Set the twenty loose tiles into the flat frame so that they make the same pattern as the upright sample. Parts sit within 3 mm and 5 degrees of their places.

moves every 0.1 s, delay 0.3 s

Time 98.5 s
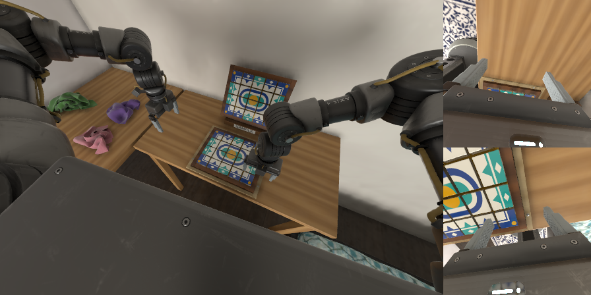C559 R543644303500600500591500458099e595546300 L442628360500600500543500590110e391540335

R557477488
R549481490
R538485492
R525490495
R514494498
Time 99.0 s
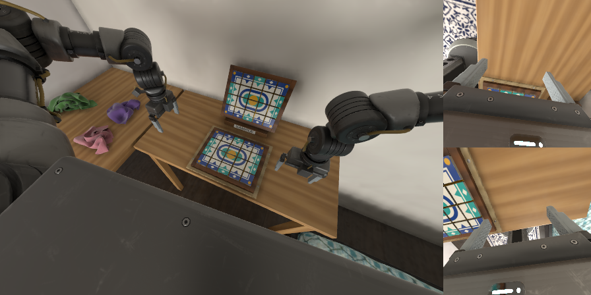C559 R570632297500600501591501458109e622535283 L442629360500600500543500590110e391540335

R506499499
R502501500
hold
hold
hold
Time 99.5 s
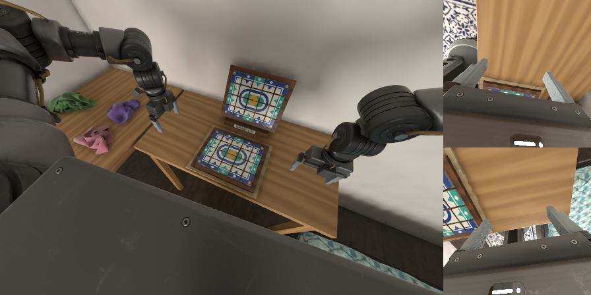C559 R578629295500600500591500458109e628533277 L442629360500600500543500590110e391540335

hold
hold
hold
hold
hold
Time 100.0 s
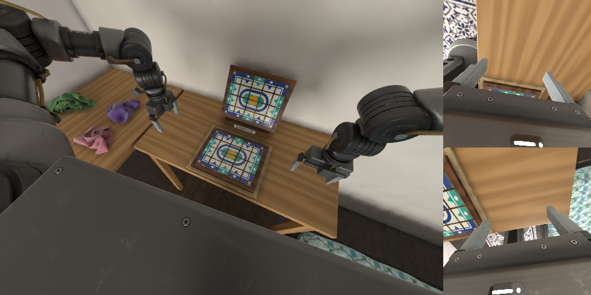C559 R578629296500600500591500458109e628533277 L442629360500600500543500590110e391540335

hold
hold
hold
hold
hold
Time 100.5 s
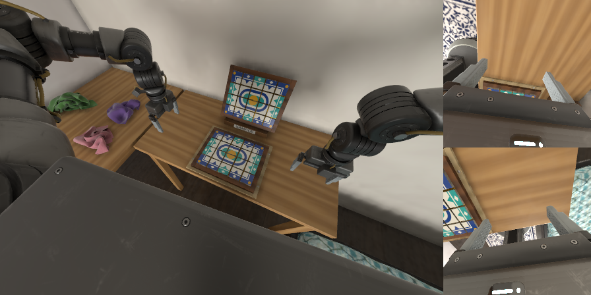C559 R578629296500600500591500458109e628533277 L442629360500600500543500590110e391540335

done
